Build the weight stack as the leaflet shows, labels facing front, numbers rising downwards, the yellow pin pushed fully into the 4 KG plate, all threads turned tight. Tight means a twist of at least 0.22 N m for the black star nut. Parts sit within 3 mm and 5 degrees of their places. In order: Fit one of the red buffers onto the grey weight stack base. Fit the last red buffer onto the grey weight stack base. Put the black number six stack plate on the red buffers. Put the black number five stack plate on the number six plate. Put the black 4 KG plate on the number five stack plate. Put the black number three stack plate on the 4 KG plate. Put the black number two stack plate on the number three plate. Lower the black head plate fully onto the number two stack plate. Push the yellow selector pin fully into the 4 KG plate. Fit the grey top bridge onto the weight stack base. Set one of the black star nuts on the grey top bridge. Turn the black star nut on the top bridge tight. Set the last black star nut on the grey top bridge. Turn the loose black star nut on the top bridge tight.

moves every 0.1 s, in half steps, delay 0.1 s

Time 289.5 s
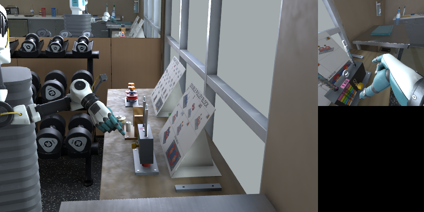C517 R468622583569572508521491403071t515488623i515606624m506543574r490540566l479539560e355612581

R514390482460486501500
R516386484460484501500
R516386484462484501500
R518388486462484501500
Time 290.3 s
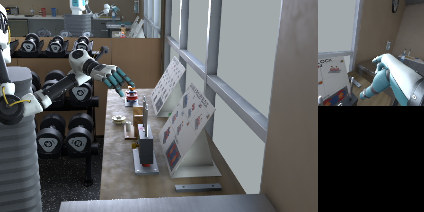C517 R474583575568572486541448425072t515488623i515606624m506543574r490540566l479539560e370602568

R504476502490496502500
R500492504
hold
hold
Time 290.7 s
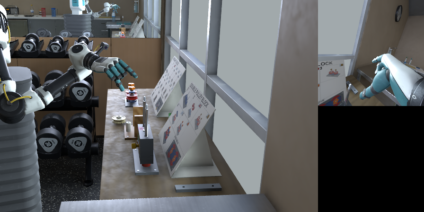C517 R475577574567572483544442432072t515488623i515606624m506543574r490540566l479539560e373600565

hold
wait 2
Ri502500500m499501508
Ri505500500m498509529
Ri507500500m499537546
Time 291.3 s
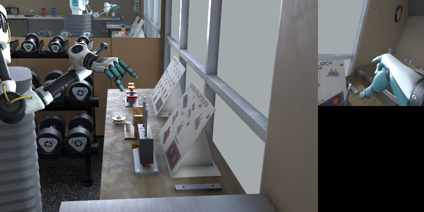C517 R475577574567572483544442432072t515488623i516605624m506543576r490540566l479539560e372600565

Ri506501500m500559540
Rm501545521
Rm502526503
Rm501511499
